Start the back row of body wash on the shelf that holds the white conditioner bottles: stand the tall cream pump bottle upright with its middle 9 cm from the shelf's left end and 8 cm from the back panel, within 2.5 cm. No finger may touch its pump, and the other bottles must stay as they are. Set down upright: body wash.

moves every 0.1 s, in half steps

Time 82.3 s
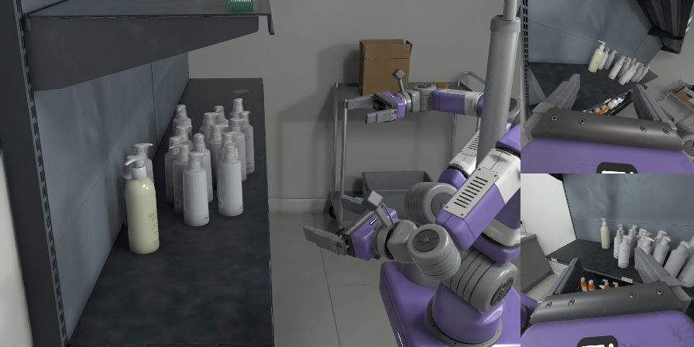C521 R565620693408507461460485591094e659615653 L526623520434507574570472565094e619580512

hold
R493502492
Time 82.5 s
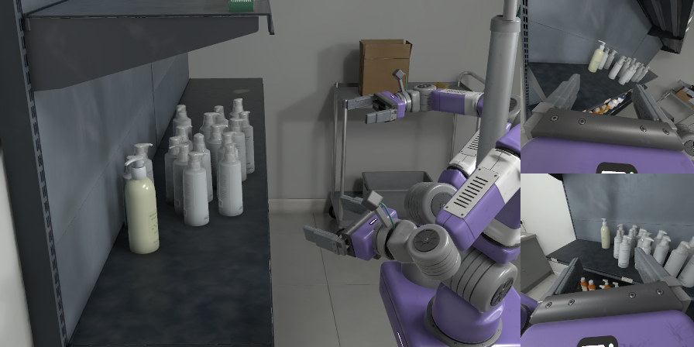C521 R565620693408507461460485591094e659615653 L526623520434507574570472565094e619580512

R481504481
R462508462499502498500
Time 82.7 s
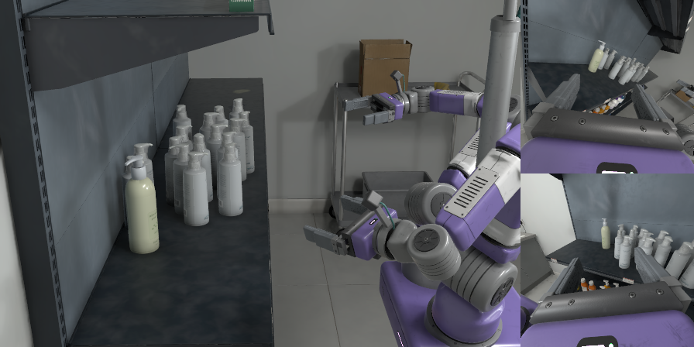C521 R562621691408507461461485591094e659614653 L526623520434507574570472565094e619580512

R444512447499506496500
R430516435498508494500
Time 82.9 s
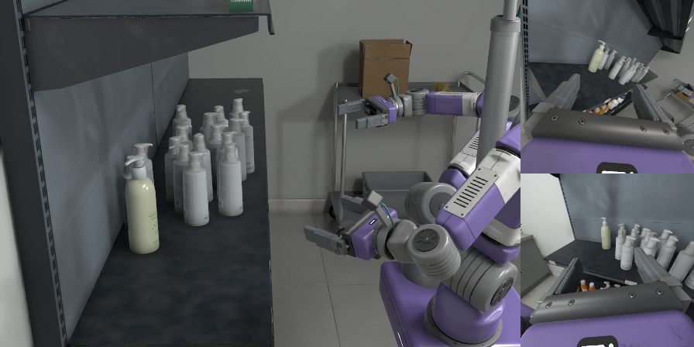C521 R555622684407508463463486592094e659612650 L526623520434507574570472565094e619580512

R422518431498508494500
R418520430498508494500
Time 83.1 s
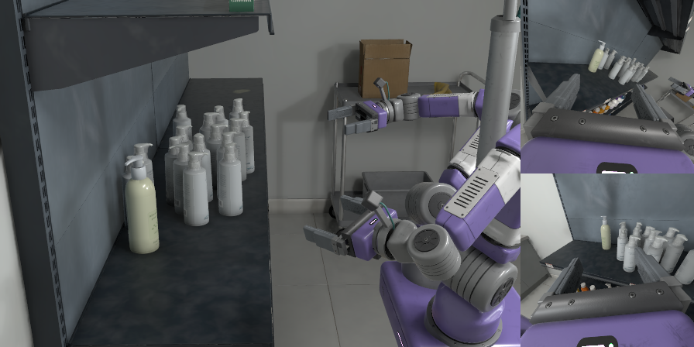C521 R549624679407510465464487592094e658610649 L526623520434507574570472565094e619580512

R415522433498510494500
R414522436497510492500e479492520
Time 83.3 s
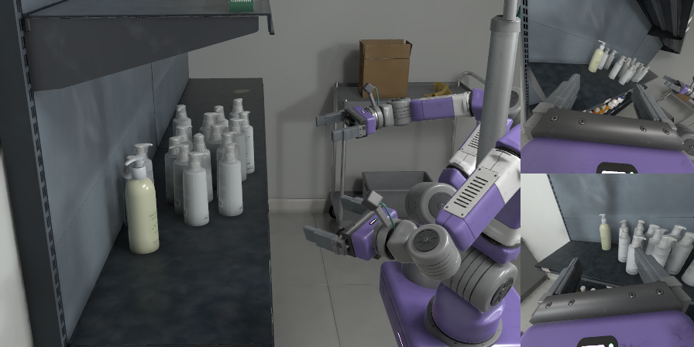C521 R538627670406512469468489594094e657608649 L526623520434507574570472565094e619580512

R410522437497510492500e473496534
R408522440497510492500e463498546
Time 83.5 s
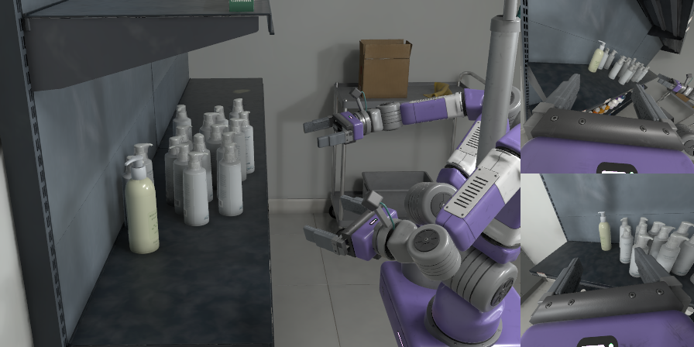C521 R528629663405515473471491595094e654608652 L526623520434507574570472565094e619580512

R407524442497512492500e451504562
R414520450496512495500e447518574
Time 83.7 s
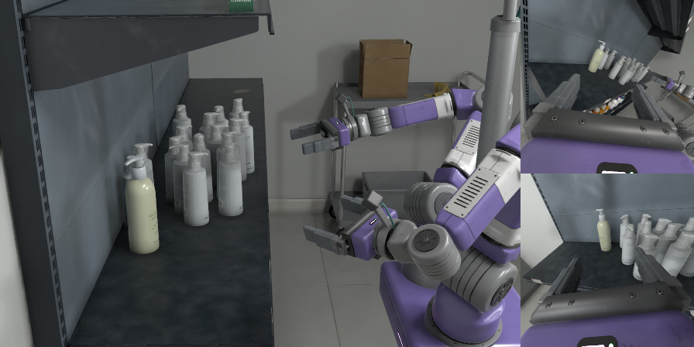C521 R518632657404517476475492596094e649608658 L526623520434507574570472565094e619580512

R425518457496510495500
R431518464498510494500
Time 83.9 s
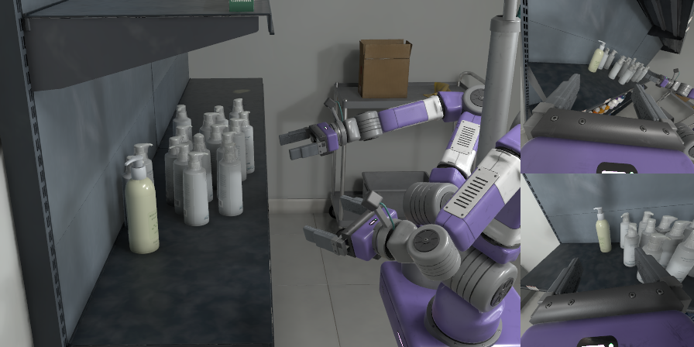C521 R511634653404519480478494597094e643611667 L526623520434507574570472565094e619581512

R429518462498510494500
R424520460497508492500
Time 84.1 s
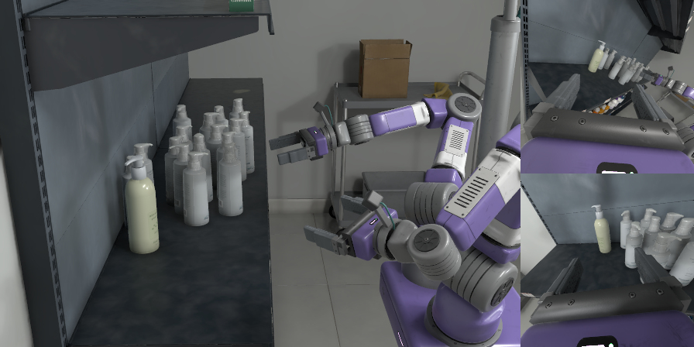C521 R503636648404521483481495598094e634619678 L526623520434507574570472565094e619581512

R417522460497508492500e373544567
R408522457498510494500
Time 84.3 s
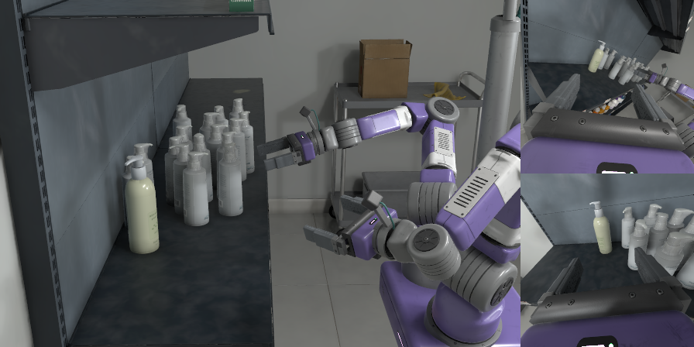C521 R494639644404524485484496599094e621624686 L526623520434507574570472565094e619580512

R401524457496512495500
R398526458496512493500
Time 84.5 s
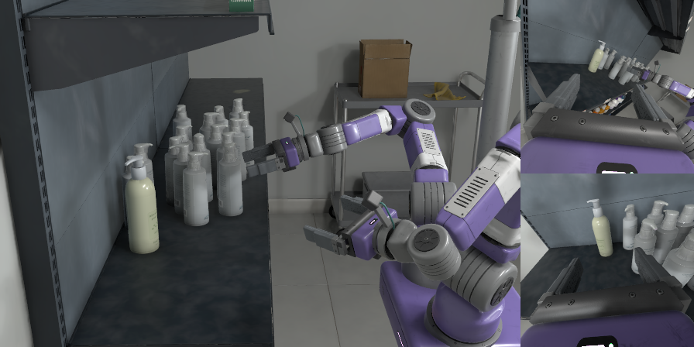C521 R484641640404525489488498599094e605626689 L526623520434507574570472565094e619580512

R398526460497510492500
R398526460498508494500
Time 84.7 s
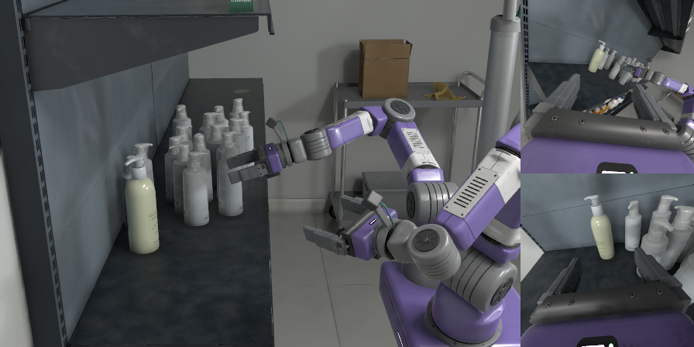C521 R473644635404528492491499600094e591624687 L526623520434507574570472565094e619580512

R396526465499508496500e375518474
R394528467499508496500e382528469
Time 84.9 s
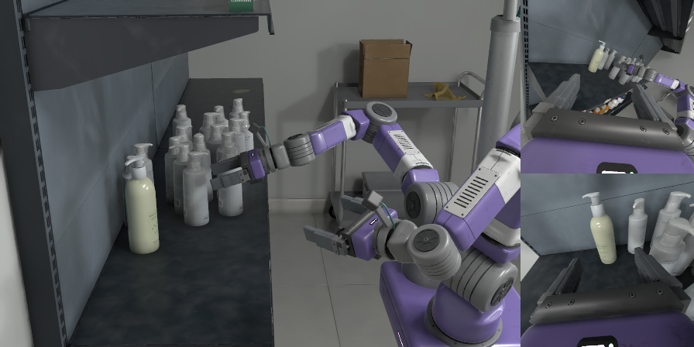C521 R462647632405529495494499600094e578626685 L526623520434507574570472565094e619580512

R396530471499506496500
R404528477
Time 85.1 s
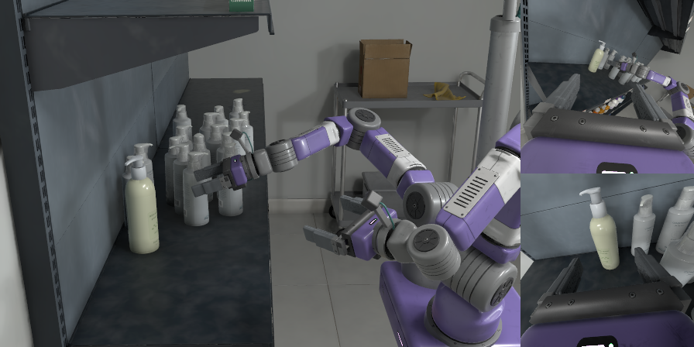C521 R451650629405531496496500600094e566629681 L526623520434507574570472565094e619580512

R417524483
R438520491
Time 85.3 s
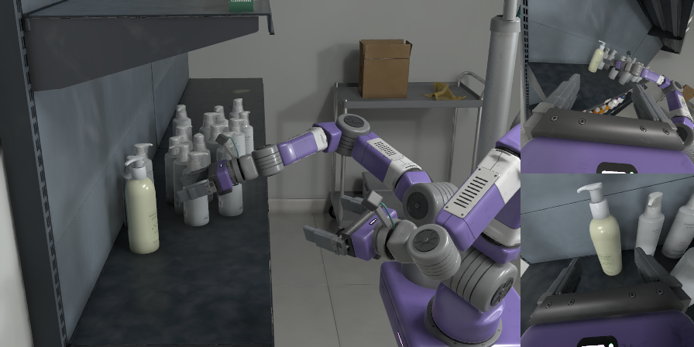C521 R443652627405531496496500600094e559633677 L526623520434507574570472565094e619580512

R461512496
R481506500
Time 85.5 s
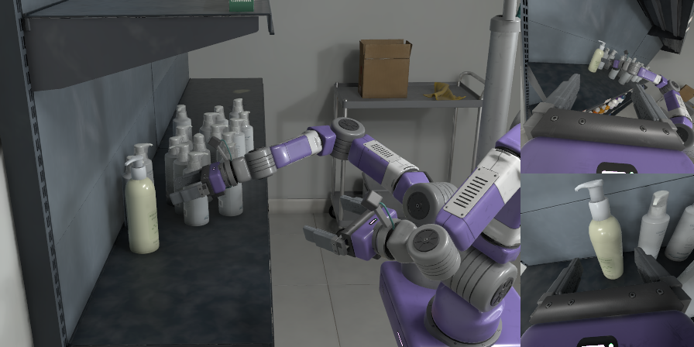C521 R440653627405531496496500600094e555634676 L526623520434507574570472565094e619580512

R494502500
hold
hold
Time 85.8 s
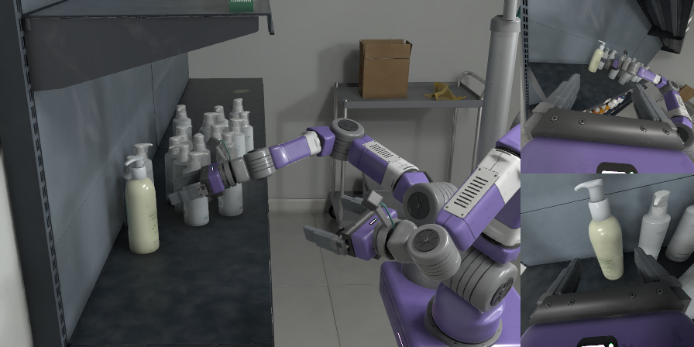C521 R440654627405530496496500600094e555635675 L526623520434507574570472565094e619580512

R487504500
R472508499
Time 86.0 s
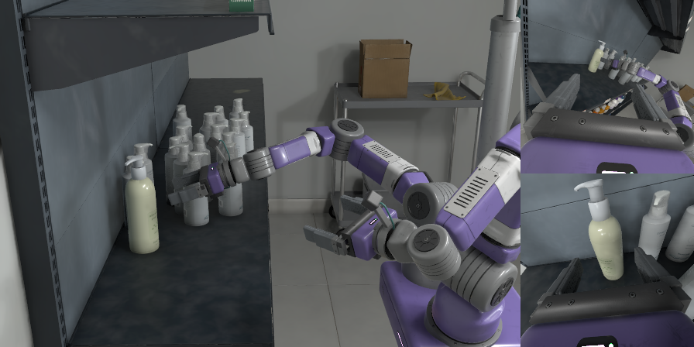C521 R439654627405530496496500600094e554635675 L526623520434507574570472565094e619580512

R461512498e463570491
R466512499e458624493
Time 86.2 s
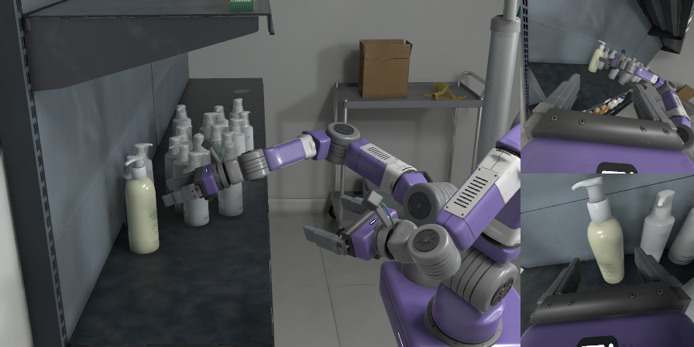C521 R435655626405530496496500600094e550641674 L526623520434507575570472565094e619580512

R482510504e473598494
Re493540498
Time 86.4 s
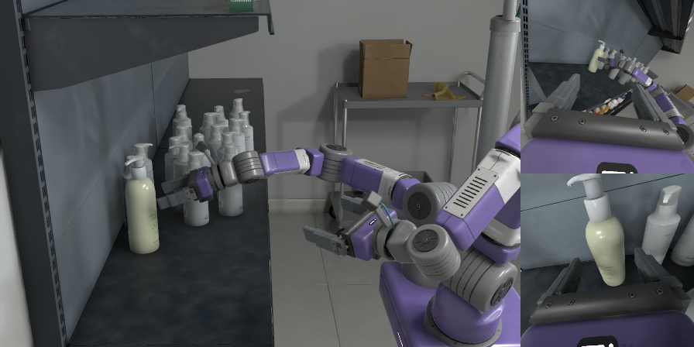C521 R432657627405531496496500600094e547653673 L526623520434507574570472565094e619580512

R501496502
hold
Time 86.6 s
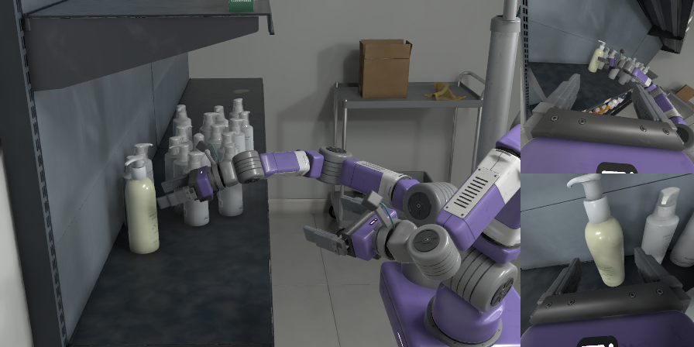C521 R433656627405531496496500600094e547654673 L526623520434507574570472565094e619581512

hold
R515496501e511480509
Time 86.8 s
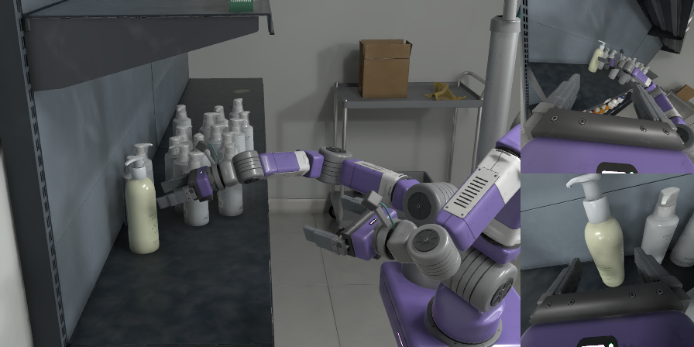C521 R432656627405531496496500600094e547654673 L526623520434507574570472565094e619581512

R536488501e525466519
R559476501e539464529
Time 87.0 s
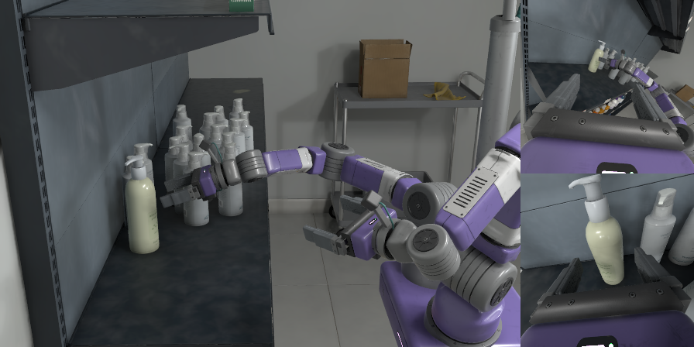C521 R436655627405530496496500600094e550650675 L526623520434507575570472565094e619580512

R577472502e549470534
R587464503
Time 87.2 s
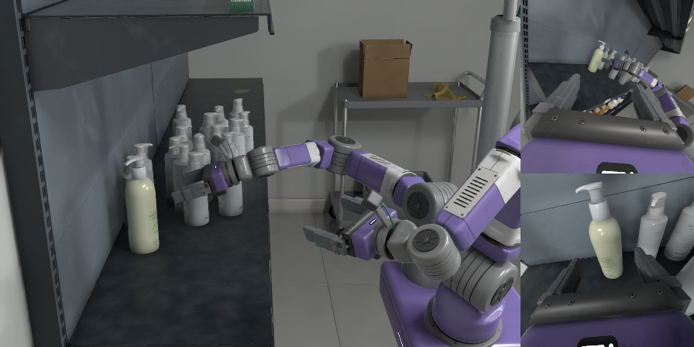C521 R444652627405530496496500600094e555647679 L526623520434507575570472565094e619580512

R595462500
R599456499
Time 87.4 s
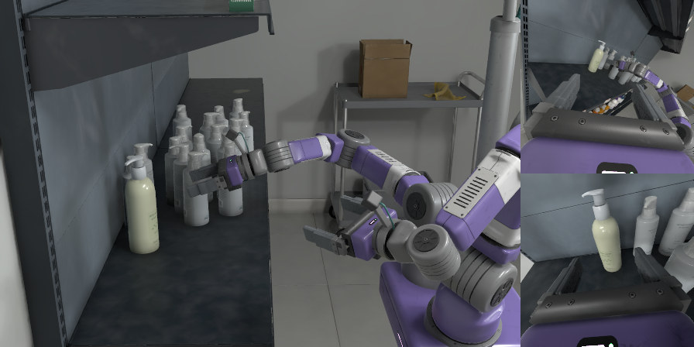C521 R451649627405530496496500600094e561643682 L526623520434507575570472565094e619581512

R599454499
R597452500
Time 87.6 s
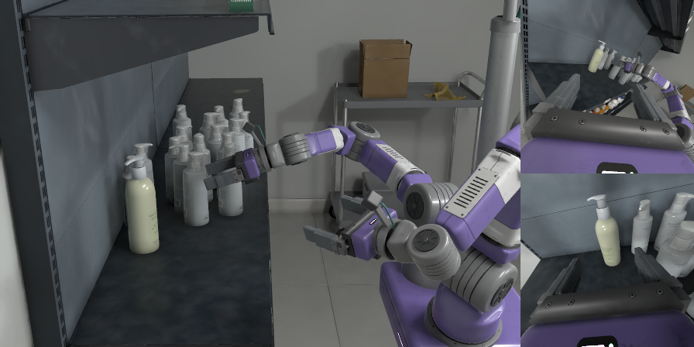C521 R464643627405530496496500600094e568639685 L526623520434507575570472565094e619581512

R594452498e565468519
R588454498e560476516
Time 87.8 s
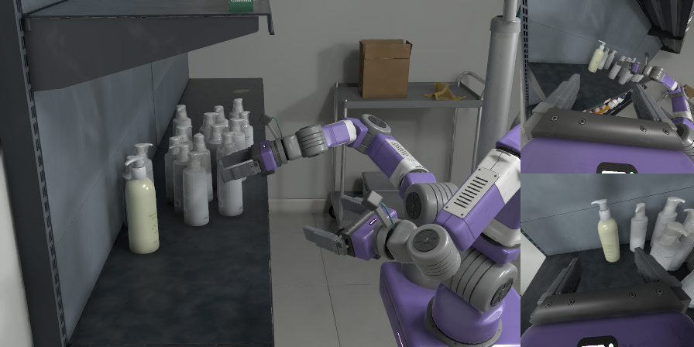C521 R475638627405530496496500600094e576635687 L526623520434507575570472565094e619581512

R578460500e554480512
R557470500
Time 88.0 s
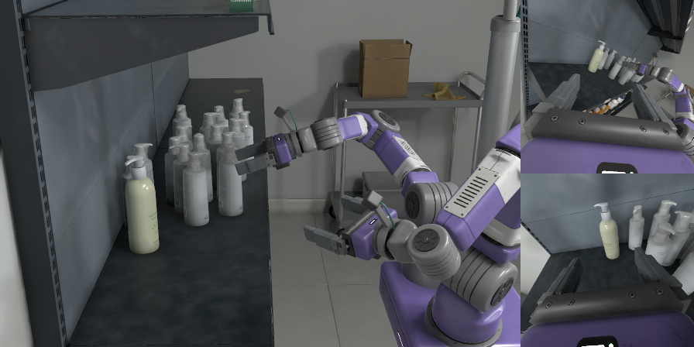C521 R481634627405530496496500600094e581633689 L526623520434507575570472565094e619580512

R537478498
R516488499
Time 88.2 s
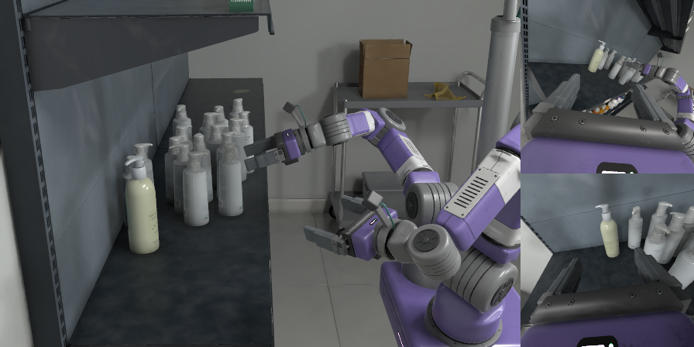C521 R487632627405530496496500600094e585632689 L526623520434507575570472565094e619581512

R504496501
hold
hold
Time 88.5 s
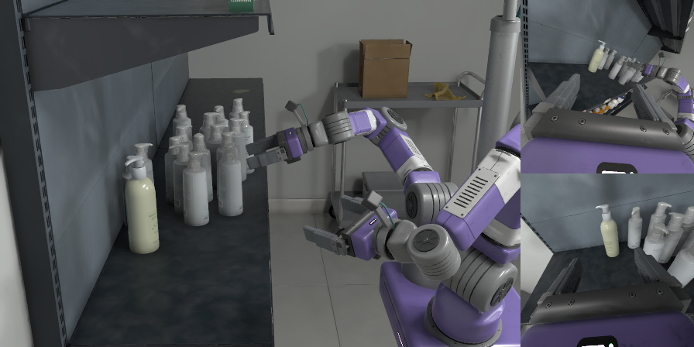C521 R488631627405530496496500600094e585631689 L526623520434507575570472565094e619581512

hold
Re523470494
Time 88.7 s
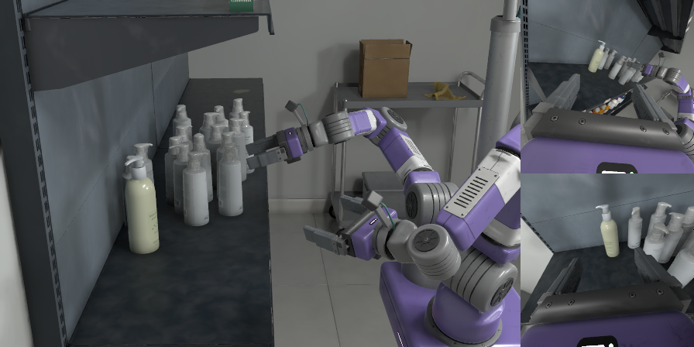C521 R488631627405530496496500600094e585631689 L526623520434507575570472565094e619581512

R500498500498500501500e547436482
Re556420473
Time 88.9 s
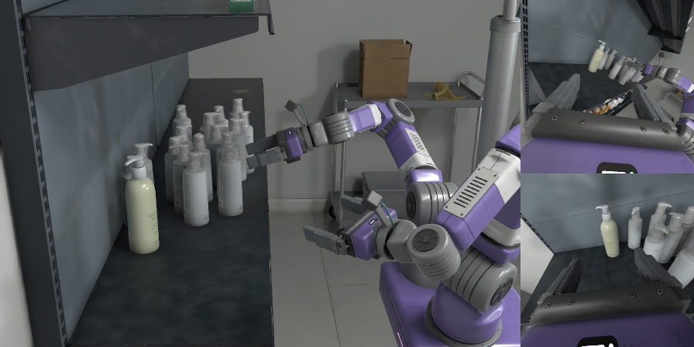C521 R488630627405530496496500600094e590625687 L526623520434507575570472565094e619581512

R502500499e552422466
Re548426459
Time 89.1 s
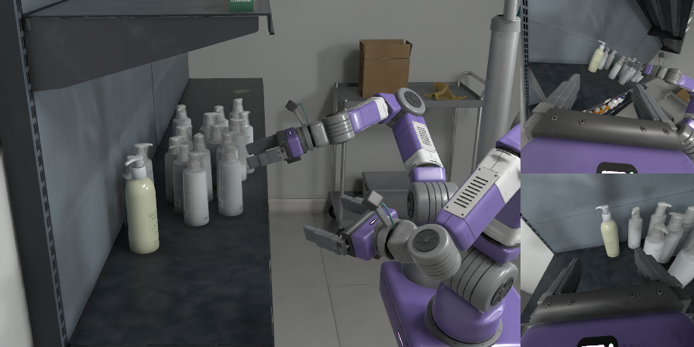C521 R488630627405530496496501600094e595616684 L526623520434507575570472565094e619580512

Re544432454
Re539436451
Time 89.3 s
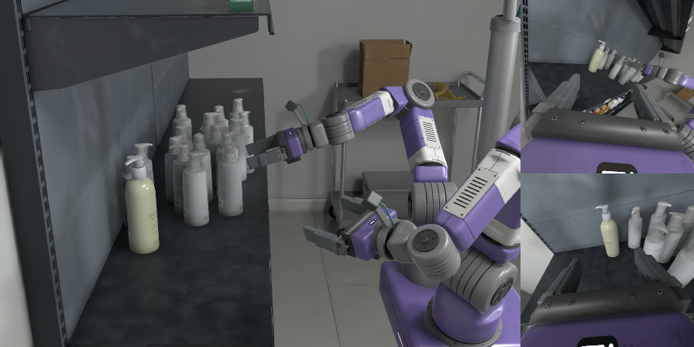C521 R488631627405530496496501600094e600609679 L526623520434507574570472565094e619580512

Re534442449
Re527448449
